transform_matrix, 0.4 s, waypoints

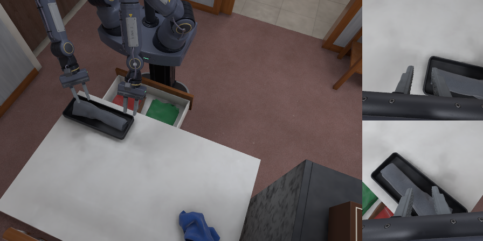R 519 -83 959, 42 41 -81, 70 -72 0, 34. L 499 137 960, 58 7 -81, 13 -99 1, 33. Base. Camera 961 503 1940, -45 -13 -88, -36 93 5
right matrix: 0.580 0.697 0.421 0.519 0.564 -0.717 0.409 -0.083 0.588 0.000 -0.809 0.959; gripper: 0.034
left matrix: 0.804 0.128 0.581 0.499 0.107 -0.992 0.070 0.137 0.585 0.005 -0.811 0.960; gripper: 0.033
base: 0.000 0.000 0.000

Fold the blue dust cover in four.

right matrix: 0.580 0.698 0.421 0.519 0.565 -0.716 0.410 -0.084 0.587 0.000 -0.809 0.960
left matrix: 0.804 0.126 0.581 0.499 0.105 -0.992 0.070 0.135 0.585 0.004 -0.811 0.960
base: 0.003 0.008 0.000
